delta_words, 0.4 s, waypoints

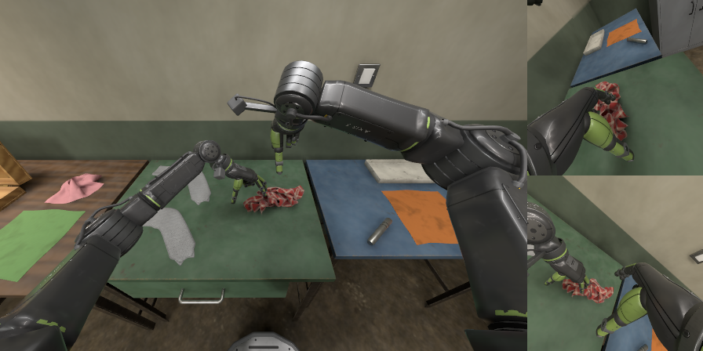R 39 278 398, 0 100 0, 0 0 100, 96, tips 15 -12 123, 23 106 124, 6 106 125, -10 40 66, -21 39 60. L -53 480 432, 6 99 -16, -94 1 -34, 96, tips 15 12 123, 23 -106 124, 6 -106 125, -10 -40 66, -22 -38 60. Base. Head 0 41. Camera 1411, 0 66 75, 100 0 0

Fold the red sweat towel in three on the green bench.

R right 0t500500500i499500500m500500500r500500500l500500500 L right 24 down 2 near 1 tipaway 2 cw 4 tipleft 1t500500500i499500500m500500500r500500500l500500500 B500500500
